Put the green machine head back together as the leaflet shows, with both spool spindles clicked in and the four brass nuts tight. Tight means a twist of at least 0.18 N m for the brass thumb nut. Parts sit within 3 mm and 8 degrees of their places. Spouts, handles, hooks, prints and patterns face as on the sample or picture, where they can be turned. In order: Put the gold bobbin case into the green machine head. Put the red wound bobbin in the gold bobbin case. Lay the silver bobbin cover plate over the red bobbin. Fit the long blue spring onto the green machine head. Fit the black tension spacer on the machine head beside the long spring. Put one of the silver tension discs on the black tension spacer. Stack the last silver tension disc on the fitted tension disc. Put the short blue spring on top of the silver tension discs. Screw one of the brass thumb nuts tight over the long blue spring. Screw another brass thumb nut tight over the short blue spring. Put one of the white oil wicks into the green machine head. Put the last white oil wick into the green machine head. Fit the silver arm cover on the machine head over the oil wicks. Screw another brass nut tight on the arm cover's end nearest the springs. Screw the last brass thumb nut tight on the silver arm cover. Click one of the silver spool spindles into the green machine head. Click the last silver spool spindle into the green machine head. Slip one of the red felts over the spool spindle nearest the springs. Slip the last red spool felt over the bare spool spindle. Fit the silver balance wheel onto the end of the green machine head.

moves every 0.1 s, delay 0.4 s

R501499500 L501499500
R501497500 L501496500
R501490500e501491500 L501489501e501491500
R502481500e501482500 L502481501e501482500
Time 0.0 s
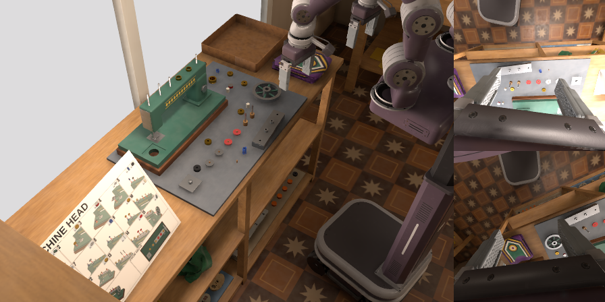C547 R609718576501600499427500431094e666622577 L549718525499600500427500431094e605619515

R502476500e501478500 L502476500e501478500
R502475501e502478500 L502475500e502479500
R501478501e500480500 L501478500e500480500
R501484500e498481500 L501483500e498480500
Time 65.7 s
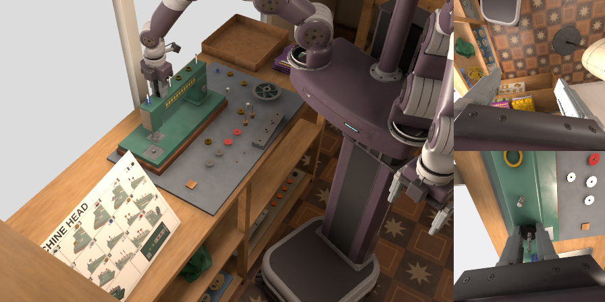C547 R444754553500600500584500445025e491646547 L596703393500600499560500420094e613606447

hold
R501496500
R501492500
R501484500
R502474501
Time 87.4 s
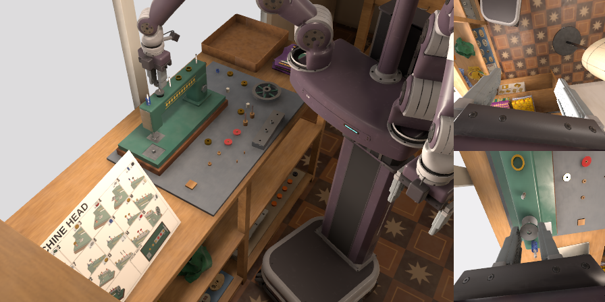C547 R443743553500600501583500444031e495639547 L596703393500600499560500420094e613607448

R501505500
R502504501
R502504501
R501504500
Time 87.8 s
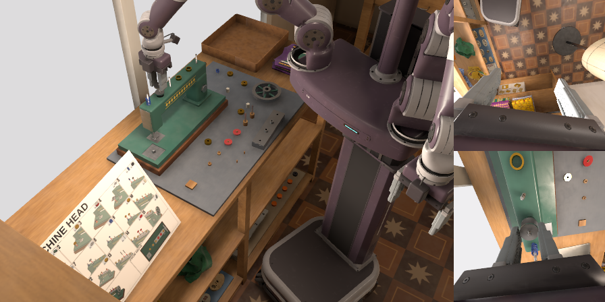C547 R443746553500600501583500444031e494640547 L596703393500600499560500420094e613607448

R501504500
R501504500
R501504500
R501503500
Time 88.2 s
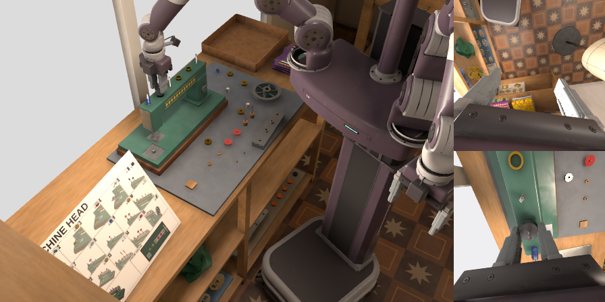C547 R443748553500600501583500444031e493642547 L596703393500600499560500420094e613607448

hold
hold
R501499500500500500511
hold
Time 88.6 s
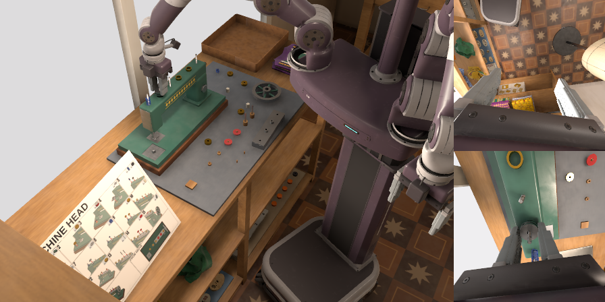C547 R443751553500600501583501444031e492643547 L596703393500600499560500420094e613607448

hold
hold
hold
R502494501
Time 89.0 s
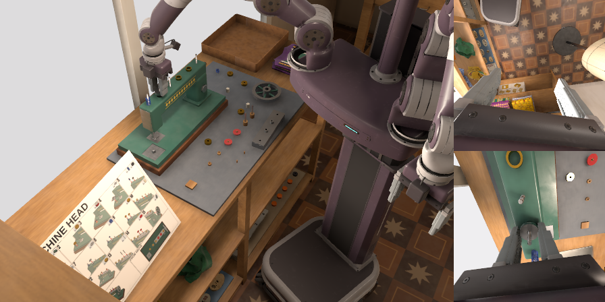C547 R443751553500600501583500444033e492644547 L596703393500600499560500420094e613607448

R502489501
R502480500
R502473500
R504474503
R506481508
